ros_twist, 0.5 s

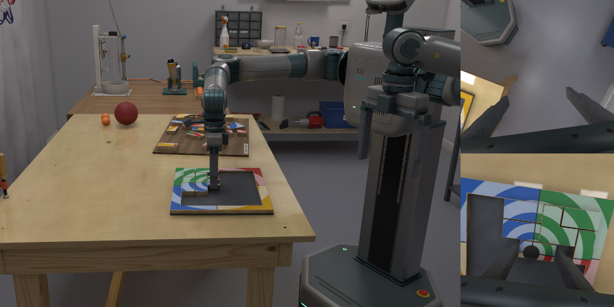R 689 -146 37, -1 0 -100, -54 -84 1, 78. L 603 427 258, 0 0 -100, 0 100 0, 128. Base. Camera 1484 1032 620, -56 -76 -33, -81 58 2

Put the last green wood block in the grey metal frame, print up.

right_twist: {linear: {x: 0.000, y: -0.003, z: -0.004}, angular: {x: 0.00, y: 0.00, z: 0.00}}
right_gripper: {position: 0.066}
left_twist: {linear: {x: 0.000, y: 0.000, z: 0.000}, angular: {x: 0.00, y: 0.00, z: 0.00}}
left_gripper: {position: 0.128}
cmd_vel: {linear: {x: 0.000, y: 0.000}, angular: {z: 0.000}}
